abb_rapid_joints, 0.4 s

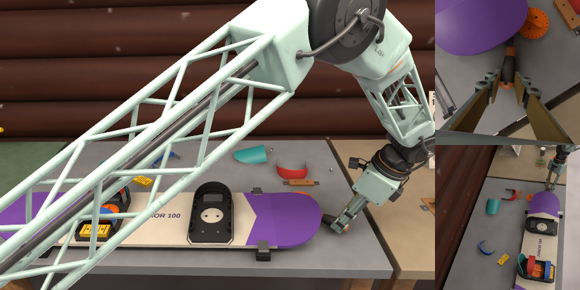R joints 57 58 78 22 53 -124, 598 -696 36, 19 26 -95, 79 -61 -1, 32. Torso joints 145. Camera -93 -367 717, 86 5 -51, 4 -100 -3
MoveAbsJ [57.2,57.7,78.1,21.7,53.5,-123.8], vmax, fine, tool0;
g_MoveTo 31.9;
Set_torso [144.7];

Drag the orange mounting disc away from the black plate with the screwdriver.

MoveAbsJ [56.8,59.3,73.9,21.7,55.3,-122.7], vmax, fine, tool0;
g_MoveTo 17.2;
